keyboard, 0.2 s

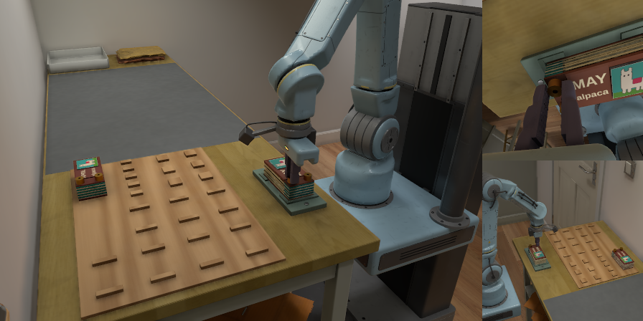R 98 399 730, 0 100 0, -28 0 96, 15. Camera 1247, 0 45 89, 100 1 0

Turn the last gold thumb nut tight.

> d2 e15 x15
